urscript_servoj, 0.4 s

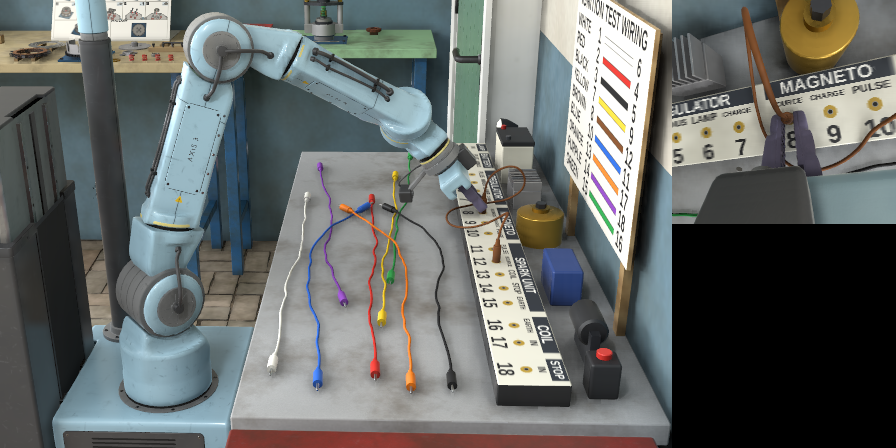R joints -39 13 -23 109 -26 25 29, 583 139 49, 66 -1 -75, -1 -100 0, 10. Torso joints 276. Base. Camera 412 -1302 597, -5 92 -38, 100 4 -1
servoj([-0.6722, 0.2260, -0.3943, 1.8945, -0.4620, 0.4307, 0.5000])
rq_move(220)
set_torso([0.276])
set_base([0.000, 0.000, 0.0000])

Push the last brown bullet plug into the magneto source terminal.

servoj([-0.6710, 0.2234, -0.3918, 1.8959, -0.4597, 0.4266, 0.4977])
rq_move(184)
